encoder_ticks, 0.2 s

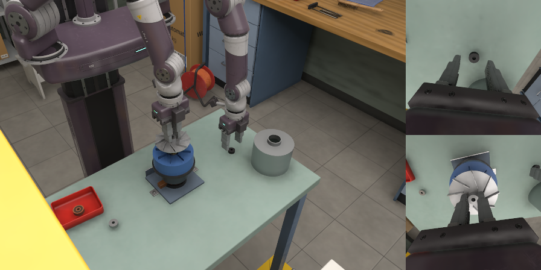R joints -31 41 20 100 0 19 31, 389 11 201, 0 0 -100, 0 100 0, 21. L joints 10 54 44 74 0 7 -10, 405 249 47, 0 0 -100, 0 100 0, 52. Torso joints 879. Base. Camera 1041 -425 886, -57 49 -66, 64 77 2
1692,2513,2276,3183,2045,2266,2405,21,2161,2667,2554,2890,2047,2129,1939,52,879,0,0,2048

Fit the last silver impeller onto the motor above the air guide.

1710,2508,2288,3192,2131,2238,2305,0,2162,2716,2547,2854,2050,2125,1935,48,879,0,0,2048
